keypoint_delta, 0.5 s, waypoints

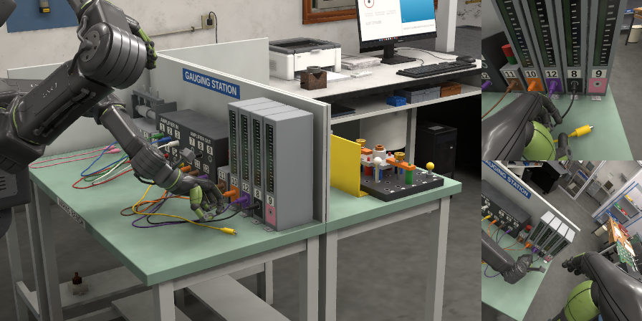R -255 270 1466, 0 100 0, 85 0 53, 96, tips 15 -12 123, 21 106 124, 4 106 125, -13 107 122, -28 104 102. L -78 677 1617, 43 87 -24, -52 3 -85, 7, tips 17 -32 107, 18 -63 108, 6 -44 74, -10 -40 66, -21 -39 60. Base. Camera 710, -1 31 95, 100 3 0

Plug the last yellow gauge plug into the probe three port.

R500500501 L503502498497500494502500501t500500500i500501500m500500500r500500500l500500500 B500500500
